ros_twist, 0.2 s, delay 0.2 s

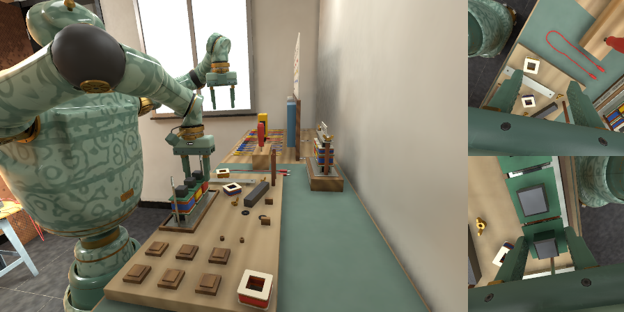R 401 16 104, 0 0 -100, -100 0 0, 49. L 419 291 286, 1 0 -100, 93 37 1, 60. Base. Camera 665 -562 348, -24 93 -29, 97 23 -7

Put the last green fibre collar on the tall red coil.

right_twist: {linear: {x: 0.000, y: 0.000, z: 0.000}, angular: {x: 0.00, y: 0.00, z: 0.00}}
right_gripper: {position: 0.060}
left_twist: {linear: {x: 0.000, y: 0.000, z: 0.000}, angular: {x: 0.00, y: 0.00, z: 0.00}}
left_gripper: {position: 0.060}
cmd_vel: {linear: {x: 0.000, y: 0.000}, angular: {z: 0.00}}
